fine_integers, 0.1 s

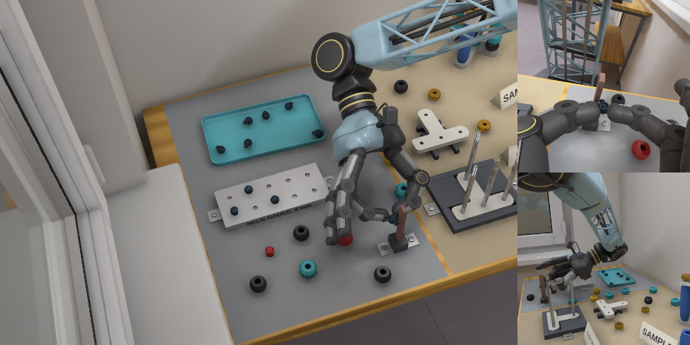R 499 206 847, -92 -4 -40, -11 98 16, 7, tips 0 -17 158, 30 94 176, 0 14 160, -30 94 176. Base. Camera -47 462 1715, 62 -6 -78, -19 -98 -8
49874,20643,84709,2135,-19700,-867,725,0,-1653,15842,3035,9442,17618,0,1402,16048,-3034,9421,17639,0,0,0

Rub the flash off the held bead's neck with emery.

49966,20713,82991,2138,-19727,-872,0,0,-733,15281,3034,9521,17624,0,-202,15055,-3034,9499,17646,-17,0,-3
